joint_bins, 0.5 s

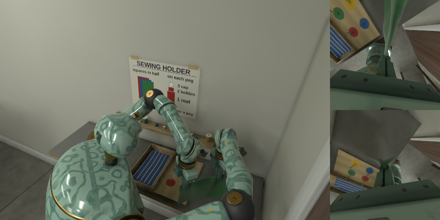R joints 123 18 -100 83 -105 109 -146, 539 -68 1013, 0 -1 -100, -9 -100 1, 2. L joints 137 2 -101 102 150 -90 114, 375 -57 1025, 0 0 -100, -7 -100 0, 2. Torso joints 238. Base. Camera 63 -542 1749, 35 77 -53, 91 -41 1

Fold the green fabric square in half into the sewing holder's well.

129 127 128 126 128 129 126 3 128 128 128 128 128 128 128 3 128 128 128 128
